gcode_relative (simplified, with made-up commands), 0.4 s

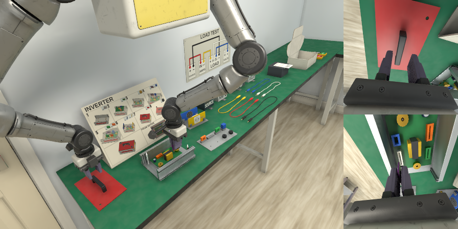R 11 -31 102, 0 0 -100, 100 -6 0, 8. L 164 285 81, -1 0 -100, 7 -100 0, 34. Base. Camera -550 444 694, 66 -55 -52, -68 -72 -10

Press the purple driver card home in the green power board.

T1 G91 G1 X-1.0 Y0.0 Z-35.7 A0.0 B0.0 C0.0 S0.0
